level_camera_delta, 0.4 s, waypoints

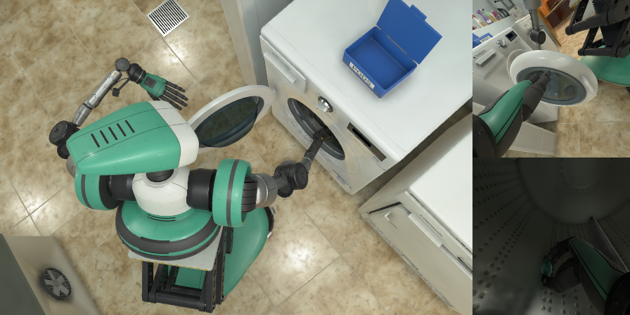R 246 1656 502, 13 99 8, 84 -15 53, 33, tips 15 21 124, 24 70 125, 6 70 125, -10 41 59, -22 41 53. L -484 1334 550, 19 98 -9, -85 21 48, 30, tips 55 -104 74, 27 -143 97, 4 -154 102, -17 -145 97, -40 -123 85. Camera 1904, -14 97 22, 99 15 0

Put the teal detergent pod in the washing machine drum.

R499501500500500500496t500501500i500498500m500499500r500500500l500500500 L500500500500500500499t501499500m500500500l500500501
